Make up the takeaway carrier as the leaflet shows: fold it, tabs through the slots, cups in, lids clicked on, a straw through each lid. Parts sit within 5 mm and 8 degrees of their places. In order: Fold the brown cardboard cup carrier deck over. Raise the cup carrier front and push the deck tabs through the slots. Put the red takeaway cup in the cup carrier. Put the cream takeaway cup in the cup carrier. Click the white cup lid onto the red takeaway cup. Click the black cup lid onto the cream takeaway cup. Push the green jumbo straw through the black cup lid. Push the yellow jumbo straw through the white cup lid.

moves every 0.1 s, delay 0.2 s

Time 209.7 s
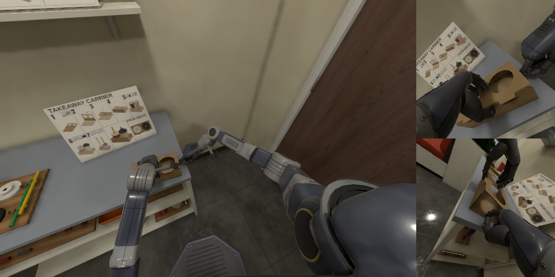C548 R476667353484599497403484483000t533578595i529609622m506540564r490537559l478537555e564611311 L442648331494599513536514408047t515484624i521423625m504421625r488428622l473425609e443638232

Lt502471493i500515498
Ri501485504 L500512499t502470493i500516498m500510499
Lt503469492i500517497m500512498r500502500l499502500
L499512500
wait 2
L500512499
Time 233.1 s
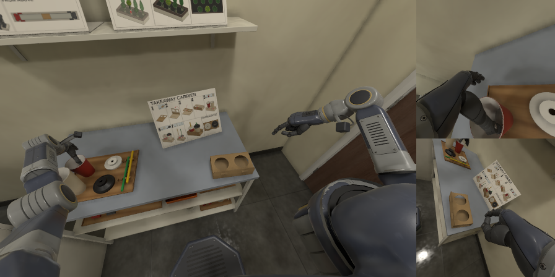C548 R588612348500600500416500554000t533578595i529610622m506540564r490537559l478537555e618589266 L330655355500600500569500428096t515517620i521390622m504389623r488389619l472391599e399597277

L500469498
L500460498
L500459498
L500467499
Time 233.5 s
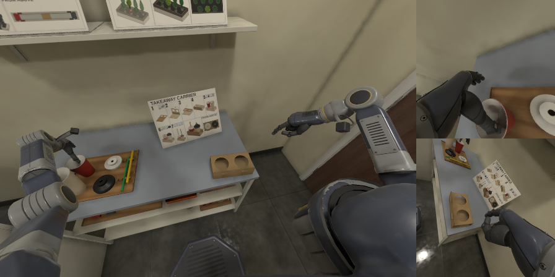C548 R588612348500600500416500554000t533578595i529610622m506540564r490537559l478537555e618589266 L331646355500600500569500428096t515517620i521390622m504389623r488389619l472390599e399597277

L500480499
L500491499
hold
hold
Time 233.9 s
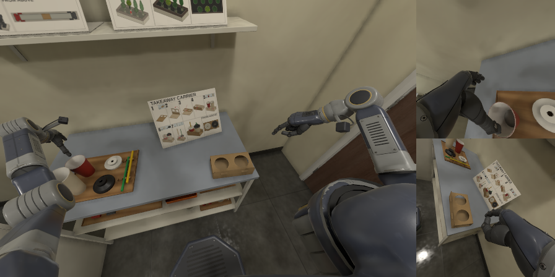C548 R588612348500600500416500554000t533578595i529610622m506540564r490537559l478537555e618589266 L330634355500600500569500428096t515517620i521390622m504389623r488389619l472390599e398595277

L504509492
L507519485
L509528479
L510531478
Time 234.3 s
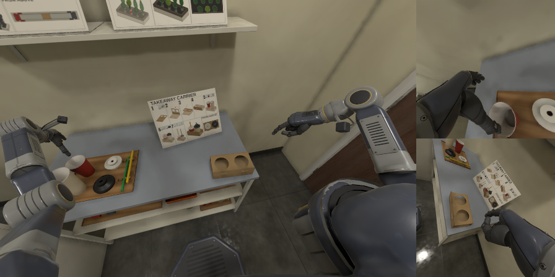C548 R588612348500600500416500554000t533578595i529610622m506540564r490537559l478537555e618589266 L332637353500600500569500428096t515517620i521390622m504389623r488389619l472390599e399601275

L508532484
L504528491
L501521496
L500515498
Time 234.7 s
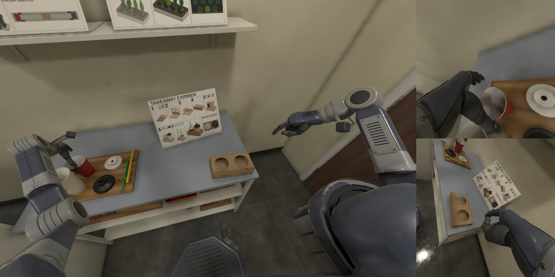C548 R588612348500600500416500554000t533578595i529610622m506540564r490537559l478537555e618589266 L335650346500600500569500428096t515517620i521390622m504389623r488389619l472390599e404611269

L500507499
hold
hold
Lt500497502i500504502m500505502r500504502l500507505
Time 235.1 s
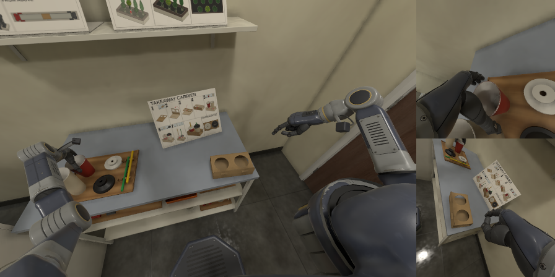C548 R588612348500600500416500554000t533578595i529610622m506540564r490537559l478537555e618589266 L335655346500600500569500428096t515517620i521390622m504389623r488389619l472390599e404611269

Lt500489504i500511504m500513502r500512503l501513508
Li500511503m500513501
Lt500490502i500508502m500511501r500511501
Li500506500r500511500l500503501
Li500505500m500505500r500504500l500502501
